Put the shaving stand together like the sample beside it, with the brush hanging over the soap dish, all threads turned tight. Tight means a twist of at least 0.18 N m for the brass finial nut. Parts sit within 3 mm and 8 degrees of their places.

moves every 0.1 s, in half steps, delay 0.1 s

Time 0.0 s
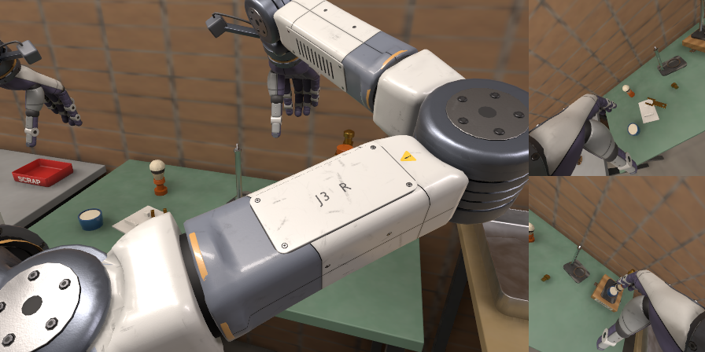C529 R507561416500600500529500596096t515488623i521606624m504606625r487607622l472604602e542536325 L393570429500600500471500404096t515512623i521394624m504394625r487393622l472396602e309554398

hold
B500495497
B500484488
B500469477
B500455467
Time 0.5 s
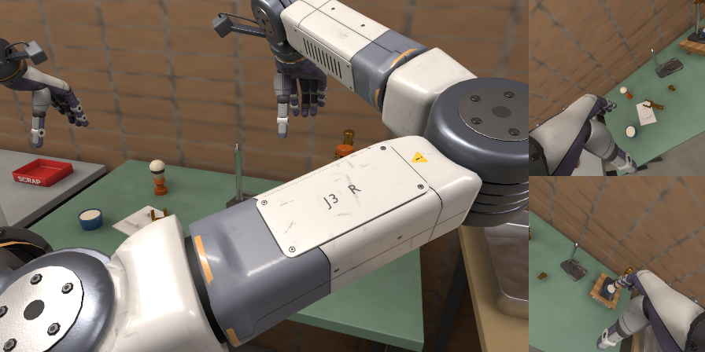C529 R515560412501600500533500595096t515488623i521606624m504606625r487607622l472604602e549536318 L402570428501600500467500405096t515512623i521394624m504394625r487393622l472396602e319554400

B501446461
B503443459
B505446461
B505454466
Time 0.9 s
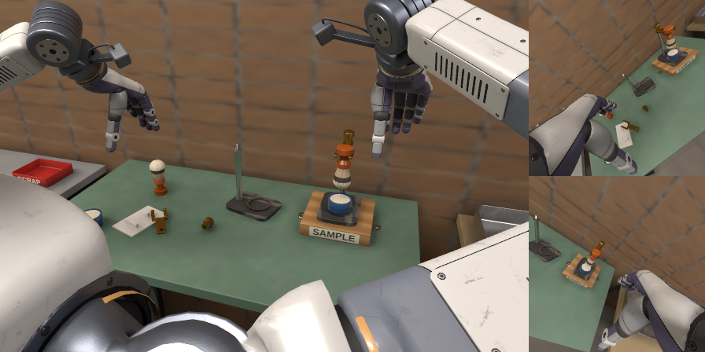C529 R555561389500600500544500590096t515488623i521606624m504606625r487607622l472604602e575536294 L445570420500600500456500410096t515512623i521394624m504394625r487393622l472396602e356554403

B505466474
B504480484
hold
hold
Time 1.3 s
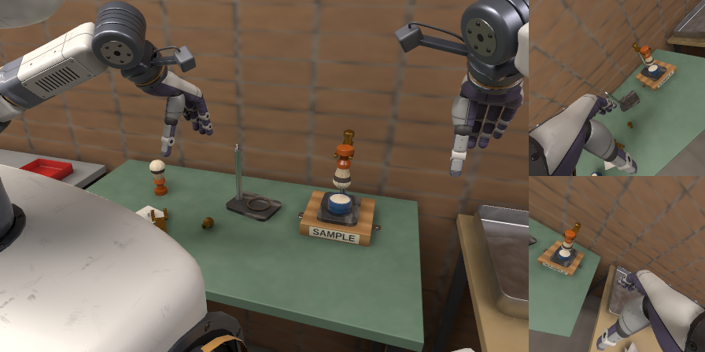C529 R571561380499600500549500587096t515488623i521606624m504606625r487607622l472604602e585536283 L462570416499600500451500413096t515512623i521394624m504394625r487393622l472396602e372554404

hold
hold
hold
hold
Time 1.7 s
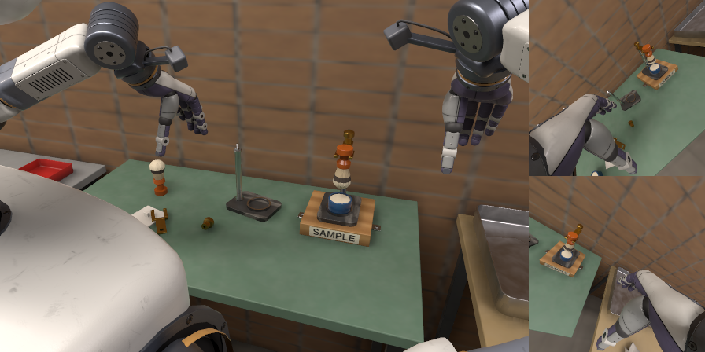C529 R568561381500600500548500587096t515488623i521606624m504606625r487607622l472604602e584536283 L460570417500600500452500413096t515512623i521394624m504394625r487393622l472396602e371554404

hold
hold
hold
hold
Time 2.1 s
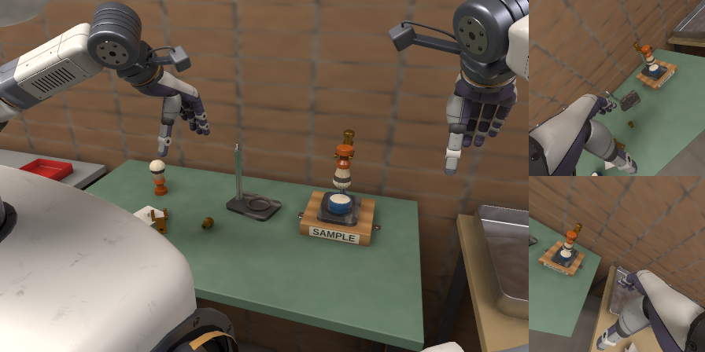C529 R569561381500600500549500587096t515488623i521606624m504606625r487607622l472604602e584536283 L460570417500600500452500413096t515512623i521394624m504394625r487393622l472396602e371554404

Li501500500r500516501l500505502
Li502500500m501500500r500543492l502529507
Li502500500m502500500r502562465l506558491
Lr503547448l507558463
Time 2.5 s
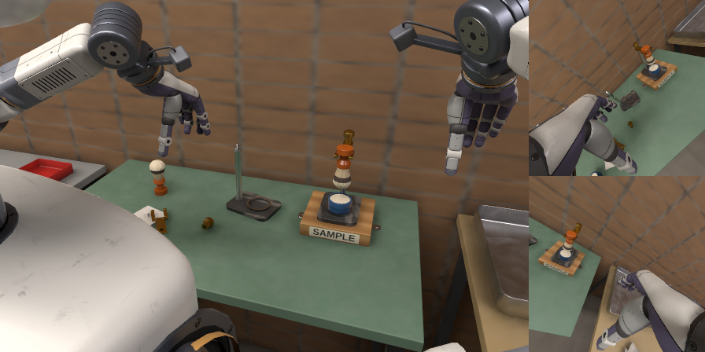C529 R569561380500600500549500587096t515488623i521606624m504606625r487607622l472604602e584536283 L460570417500600500452500413096t515512623i523395624m505394625r488439611l474429608e371554404

Ll505532455
Ll501507470
Ll500499487
L501502502t500497501i501504501m500504500r500500495
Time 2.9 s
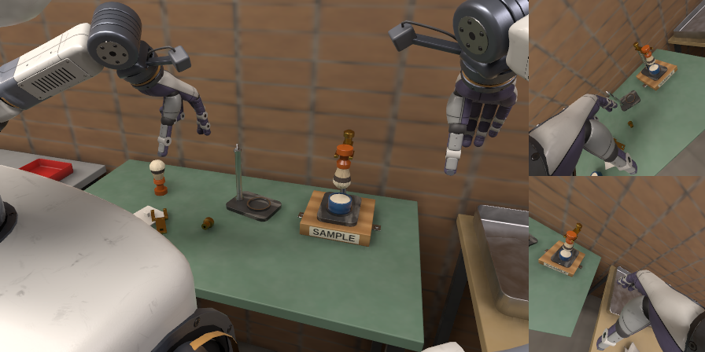C529 R569561380500600500549500587096t515488623i521606624m504606625r487607622l472604602e584536283 L460570417500600500452500413096t515512623i523394624m506394625r490460570l479461563e371554404

L503518516503486492500t500488501i501515501m500512500
L507538536506470484500m500512500l500500499
L512558553509454476500t500488500i500511500m500512500
L516572567513444470500t500489500i500511500m500512500
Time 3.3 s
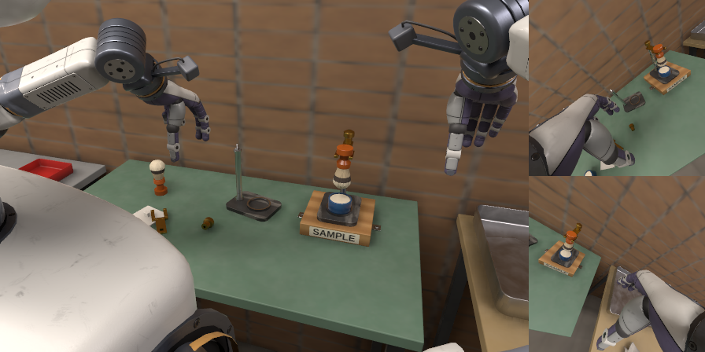C529 R569561380500600500549500587096t515488623i521606624m504606625r487607622l472604602e584536283 L462578424510599505471508405076t515500624i524410625m506407625r490460566l479461560e371559404

L519578573514438468500t500487500i500512500m500512500
L518582575515434465500t500488500m500511500
L519582573515436465500t500492500i499502500m500503500l500500499
L521582572515436465500t500499500i500502500m500502500e549554507
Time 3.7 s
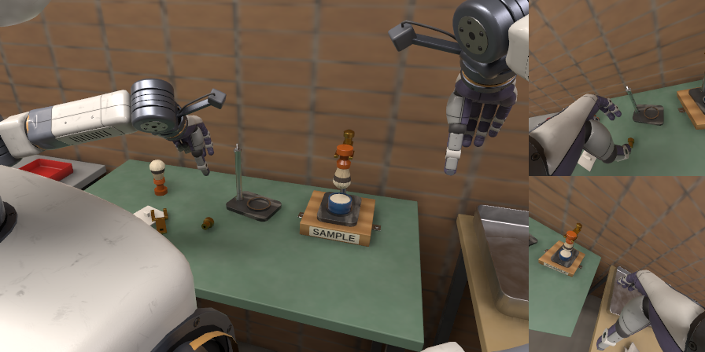C529 R569561380500600500549500587096t515488623i521606624m504606625r487607622l472604602e584536283 L467595441528593525521519404050t515486624i524421625m506420625r490460566l479461560e376571405

L521582574515434465500t500495499i500505499m500504499
L521582574514434468500t501483498i499511499m500511498r500499498l501499498
L524584575514434468500t500498500i500501500m500501500r500499500l501500500
L526582574515436465500t500504501i500496501r500500501l500500501e589558494
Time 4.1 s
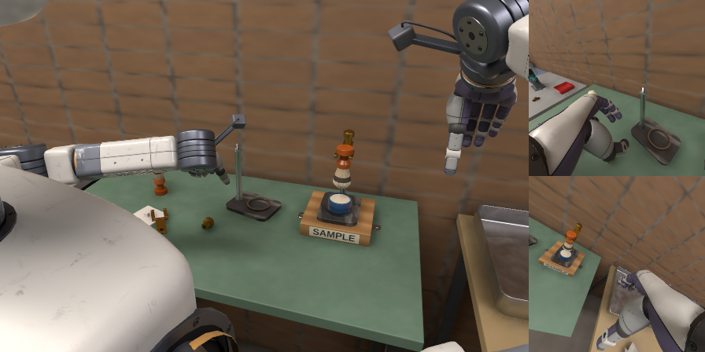C529 R569561380500600500549500587096t515488623i521606624m504606625r487607622l472604602e584536283 L471612458532581549568516429033t516475623i523428625m506427624r490460565l479461558e392584405

L524578570514438468500t499509501e594548490
L522572565513442470500e600542485
L517558549511454475500
L512538532508470483500
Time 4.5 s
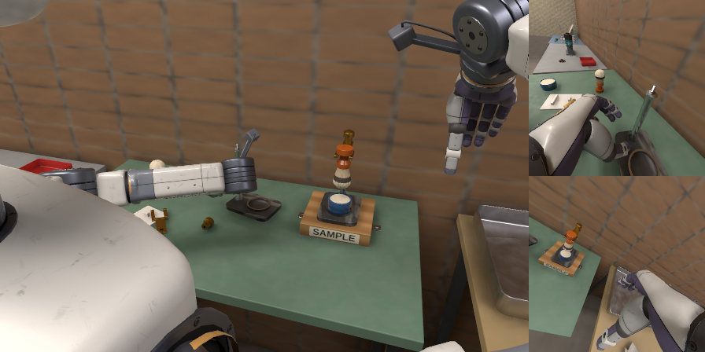C529 R569561381500600500549500587096t515488623i521606624m504606625r487607622l472604602e584536283 L476627473524569568593503464047t515484624i524422626m506422625r490460566l479461560e411593402

L505518517503484492500
hold
hold
L500500500500500500500
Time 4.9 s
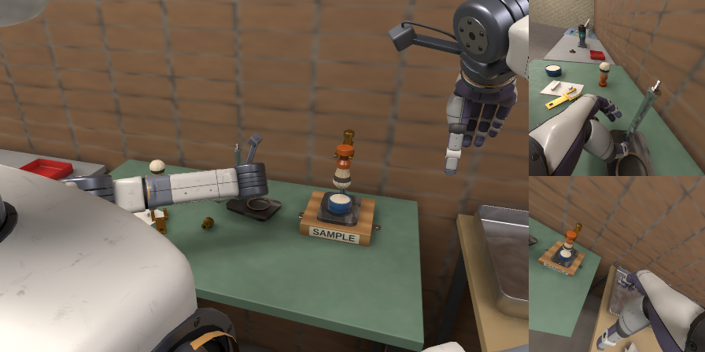C529 R569561380500600500548500587096t515488623i521606624m504606625r487607622l472604602e584536283 L476630475522567571596500470047t515484624i524422626m506422625r490460566l478461560e415594401

Lt500495500i500504500m500503500
L503506507t500494500i500506500m500505500
L505512517t500494500i500506500
L507516525t500495500i500506500m500505500
L506518528t500496500i500506500m500505500
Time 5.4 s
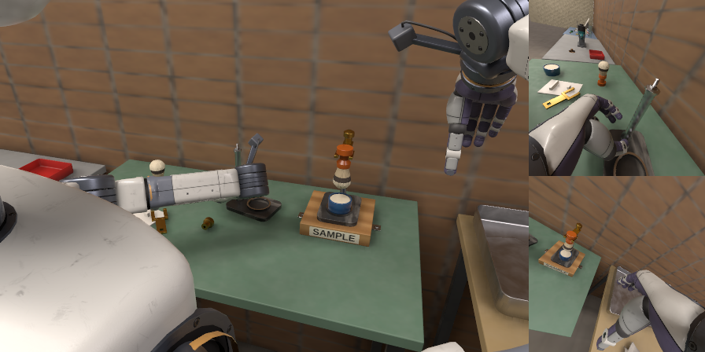C529 R569561380500600500549500587096t515488623i521606624m504606625r487607622l472604602e584536283 L477632478522567571596500470036t515478624i524428626m506427625r490460566l478461560e418594401

L506518524t500496500i500507500m500505500
L505516517t500496500i500507500m501505500
L505512511t500495500i500507500m501505500
L501506508t500495500i500507499m500505500
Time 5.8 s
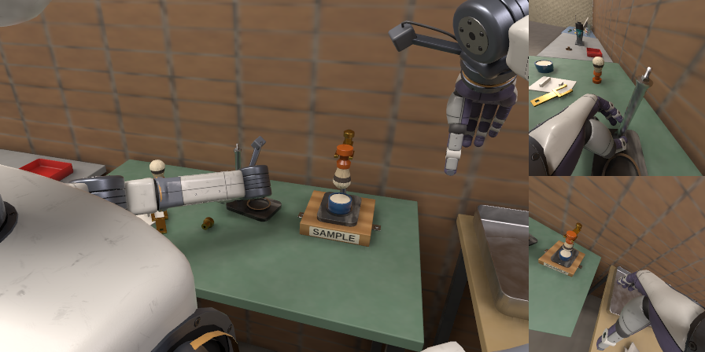C529 R569561380500600500549500587096t515488623i521606624m504606625r487607622l472604602e584536283 L478635482522567571596500470025t515474625i524436626m506432625r490460566l478461560e422594400

L500502504t500495500i500507499m500505500
Lt500495500i500506500m500505500
Lt500495500i500501500m500505500
Lt500500499i500499500m500505500
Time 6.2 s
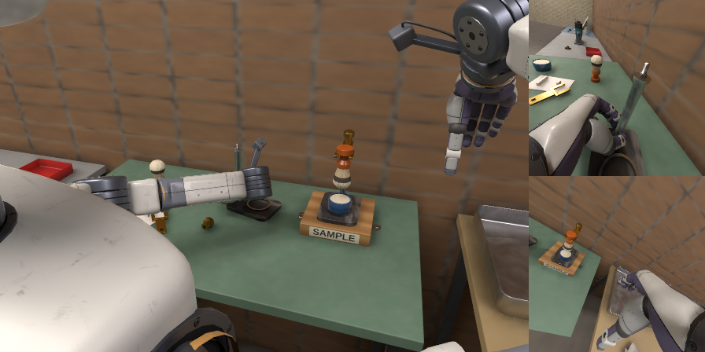C529 R569561380500600500549500587096t515488623i521606624m504606625r487607622l472604602e584536283 L478636483522567571596500470013t515469625i524443626m507439625r490460566l478461560e423594400

Lt500501499m500505500
Lt501487497i499508498m500504498r500500499l500500499
Lt502474491i497514495m499509495r500500497l501500497
hold
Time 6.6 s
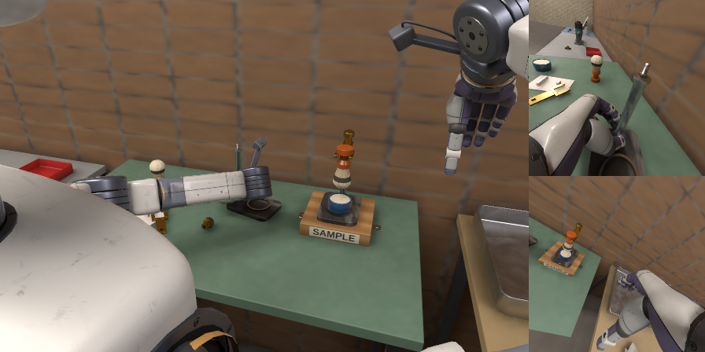C529 R569561380500600500549500587096t515488623i521606624m504606625r487607622l472604602e584536283 L478636483522567571596500470010t515468625i524444626m507442625r490460566l478461559e423594400

Lt503473489i497513494m499511494r500500497l501499497
Lt503473489i497514494r500500497l501500497
L499500498t503472489m499512494r500500497l500500498
L500500485t503472488r500500497l500500498
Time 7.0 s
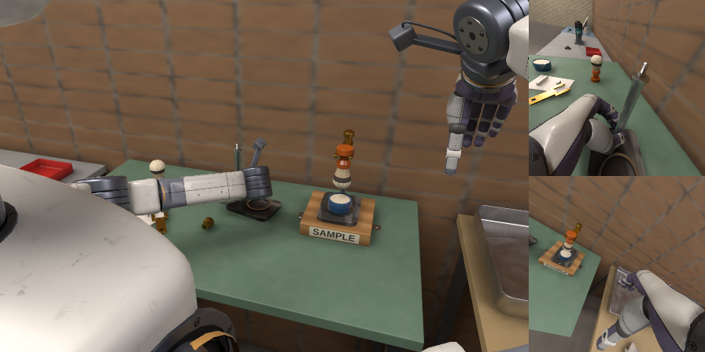C529 R569561380500600500549500587096t515488623i521606624m504606625r487607622l472604602e584536283 L478636483522567571596500470008t515466624i523444625m506442625r491460561l479461555e423594400

L499500468t503471488i497515494r500500497l500500498
L500500450t504468486i497517493m500514493l500499498e474510500
L501500436t504466483i496519491m500516491r499499498l500499498
L503500427t503466483i496520491e474528490
